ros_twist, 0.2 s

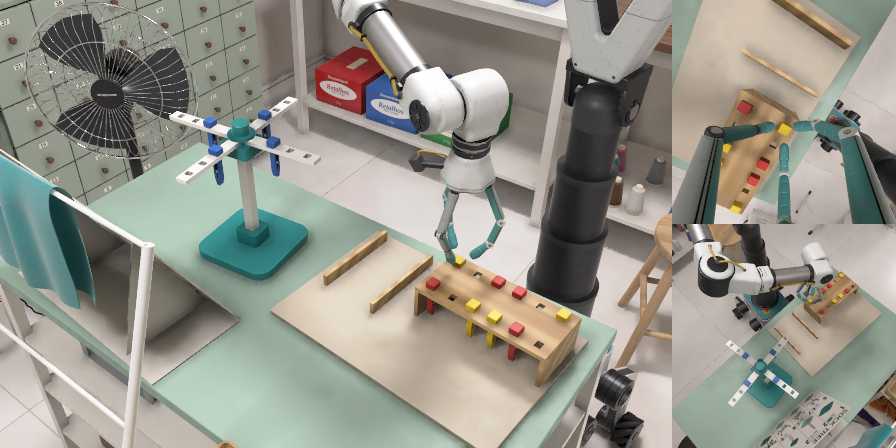R 446 21 107, 0 0 -100, -100 -9 0, 32, tips 0 -22 199, 19 11 199, -20 12 199. Base. Camera 1234 598 907, -52 -60 -61, -74 67 -2

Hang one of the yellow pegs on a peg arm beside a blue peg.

twist: {linear: {x: -0.001, y: 0.004, z: -0.033}, angular: {x: 0.00, y: 0.00, z: 0.00}}
gripper: {position: 0.026}
thumb: {thumb_x: 0.000, thumb_y: 0.016, thumb_z: 0.000}
index: {index_x: -0.008, index_y: -0.005, index_z: 0.002}
middle: {middle_x: 0.014, middle_y: -0.007, middle_z: 0.000}
cmd_vel: {linear: {x: 0.000, y: 0.000}, angular: {z: 0.00}}
